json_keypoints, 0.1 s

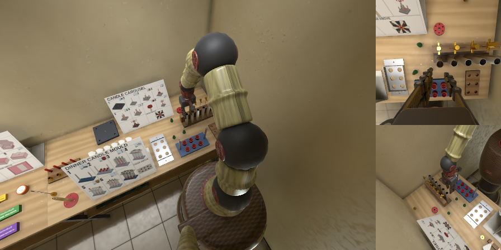R 564 -85 999, 0 0 -100, -1 -100 0, 33. Base. Camera 39 162 1853, 45 -21 -87, -43 -90 0
{"arm": {"points": [563.7, -84.4, 1118.7, 563.8, -58.2, 998.6, 563.5, -111.1, 998.8]}, "base": [0.0, 0.0, 0.000]}

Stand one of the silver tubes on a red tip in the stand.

{"arm": {"points": [588.2, -88.2, 1117.9, 588.7, -62.1, 997.9, 588.4, -115.0, 998.0]}}
